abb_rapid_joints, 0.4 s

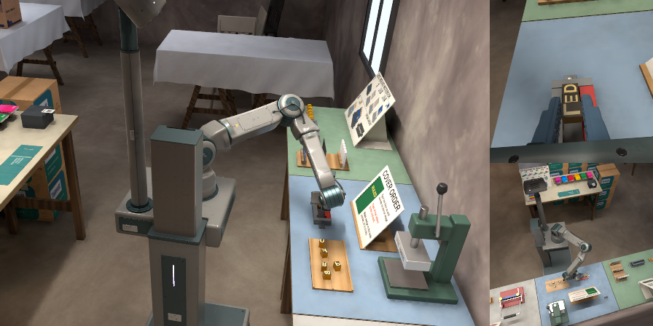R joints 45 76 -56 108 -72 -102 -158, 263 -457 70, 80 7 -60, 9 -100 1, 23. Torso joints 587. Base. Camera -1305 -346 1107, 86 11 -50, 16 -99 6
MoveAbsJ [45.1,75.7,-55.5,107.8,-72.2,-102.0,-157.9], vmax, fine, tool0;
g_MoveTo 23.0;
Set_torso [587.1];
Set_base [0.0,0.0,0.0];

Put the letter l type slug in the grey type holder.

MoveAbsJ [45.0,76.0,-55.4,107.6,-71.9,-101.8,-158.0], vmax, fine, tool0;
g_MoveTo 12.0;
Set_base [0.1,0.0,0.0];
